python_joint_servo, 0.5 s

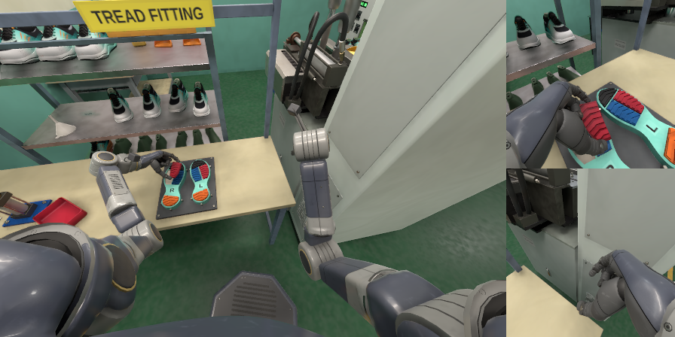R joints -21 33 -1 106 -31 -101 73, 545 -112 1075, 41 28 -87, 55 -83 -1, 32, tips 15 14 124, 15 80 126, 6 43 74, -10 40 66, -22 39 59. L joints 47 37 -1 60 51 -87 -36, 523 416 913, 4 -53 -85, -100 3 -7, 51, tips 15 -2 124, 15 -92 125, 6 -44 72, -10 -40 65, -21 -39 58. Torso joints 650. Base. Camera 108 10 1504, 61 7 -79, 12 -99 0
right.servo_j([-0.374, 0.574, -0.025, 1.855, -0.535, -1.768, 1.274])
right.gripper.move(0.032)
right.move_thumb(0.015, 0.014, 0.124)
right.move_index(0.015, 0.080, 0.126)
right.move_middle(0.006, 0.043, 0.074)
right.move_ring(-0.010, 0.040, 0.066)
right.move_little(-0.022, 0.039, 0.059)
left.servo_j([0.814, 0.644, -0.022, 1.043, 0.885, -1.516, -0.626])
left.gripper.move(0.051)
left.move_thumb(0.015, -0.002, 0.124)
left.move_index(0.015, -0.092, 0.125)
left.move_middle(0.006, -0.044, 0.072)
left.move_ring(-0.010, -0.040, 0.065)
left.move_little(-0.021, -0.039, 0.058)
torso.move(0.650)
base.move(0.000, 0.000, 0.000)

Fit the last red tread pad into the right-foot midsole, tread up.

right.gripper.move(0.033)
right.move_little(-0.021, 0.039, 0.059)
left.servo_j([0.869, 0.631, 0.017, 0.974, 0.871, -1.429, -0.682])
left.gripper.move(0.049)
left.move_thumb(0.015, -0.004, 0.125)
left.move_index(0.015, -0.090, 0.125)
